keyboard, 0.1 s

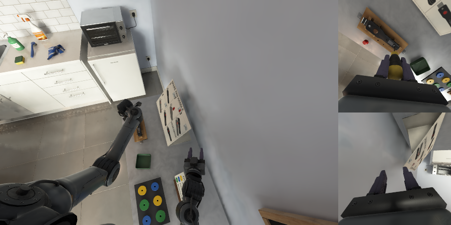R 144 713 170, 24 46 85, -95 29 12, 46. L -234 817 380, 1 100 -1, 70 -1 -72, 30. Base. Camera 1011, 0 87 50, 100 0 0

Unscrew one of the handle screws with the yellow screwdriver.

L> r3 e4 x30
